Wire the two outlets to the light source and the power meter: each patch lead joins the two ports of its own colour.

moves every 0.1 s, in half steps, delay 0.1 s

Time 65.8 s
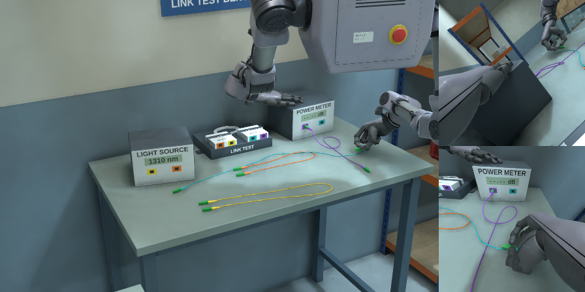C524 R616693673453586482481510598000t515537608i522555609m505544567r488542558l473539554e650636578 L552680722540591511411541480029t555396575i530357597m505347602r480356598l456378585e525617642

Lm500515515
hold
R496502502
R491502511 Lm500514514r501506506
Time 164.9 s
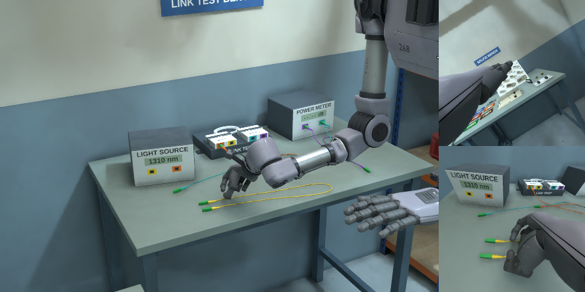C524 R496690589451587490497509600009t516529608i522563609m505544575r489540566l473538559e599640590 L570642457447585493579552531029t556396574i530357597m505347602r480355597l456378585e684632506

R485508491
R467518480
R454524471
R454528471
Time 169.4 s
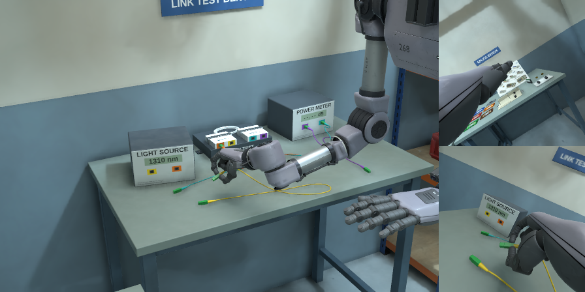C524 R493681604457587525452455575000t515537607i522556609m505545563r488543556l472540551e601641599 L570642457447585493579552531029t556396574i530357597m505347602r480355597l456378585e684632506

R514492537553464483500i499491495
R512492537553466483500
R512492535553466483500
R512494533553466481500
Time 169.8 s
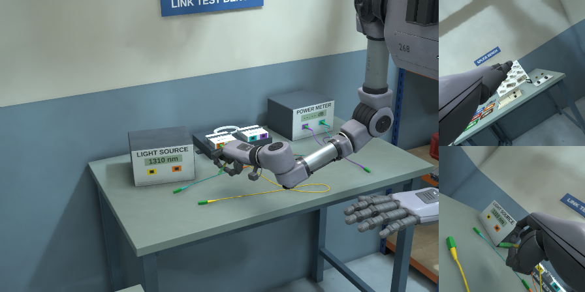C524 R496679613458577548430439537000t515537608i522556609m505545563r488543556l472540551e606640610 L570642457447585493579552531029t556396574i530357597m505347602r480355597l456378585e684632506

R512496533553466481500
R512496533553466481500
R512496533553468481500
R512496531553468481500
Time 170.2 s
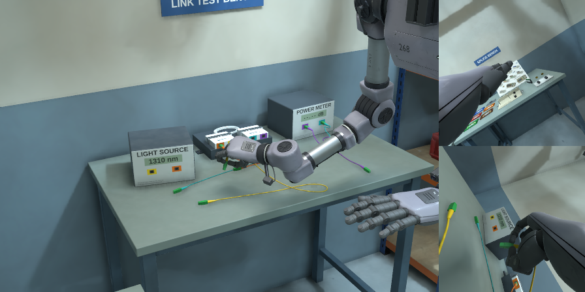C524 R498677620453560565417444492000t515537608i522556609m505545563r488543556l472540551e611637622 L570642457447585493579552531029t556396574i530357597m505347602r480355597l456378585e684632506

R512496529551468479500
R512498531553468479500i500492495
R512500531553468479500t502507497i500493496r500501499
R510500531553468481500t502508496i500492495
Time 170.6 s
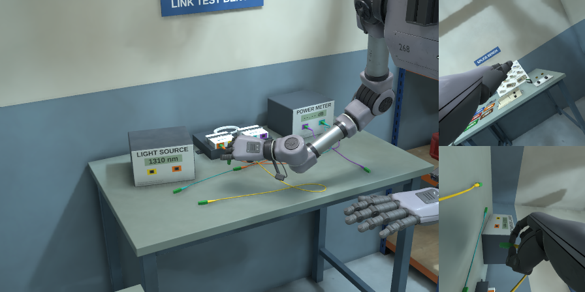C524 R501676627444539573417469453000t515537608i522556609m505545563r488543556l472540551e614632635 L570642457447585493579552531029t556396574i530357597m505347602r480355597l456378585e684632506

R512502531553468481500t501507497i499493496
R512504533555468479500i499494497
R512504533553468479500t501505498i500495498
R514504533553466479500t501504498i500496498
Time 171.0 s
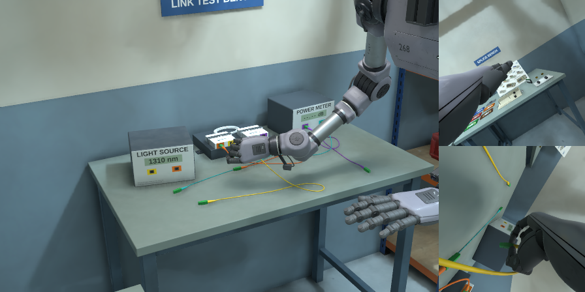C524 R503675634431518570430505429000t515537608i522556609m505545563r488544555l472540551e615625648 L570642457447585493579552531029t556396574i530357597m505347602r480355597l456378585e684632506

R514506533553468481500t501506498i499495497
R514508535553468481500t501507497i499494496
R514510535551466481500t501504498i500496498
R514510537551466481500
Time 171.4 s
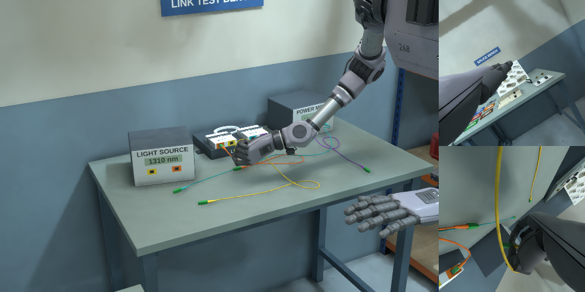C524 R505676640416504555452545424000t515538608i522556609m505545563r488544555l472540551e613615661 L570642457447585493579552531029t556396574i530357597m505347602r480355597l456378585e684632506

R514510541553466481500r500499501
R512512541551464483500
R511514543551464483500m500500501
R511514549551464481500t501505498i500495498
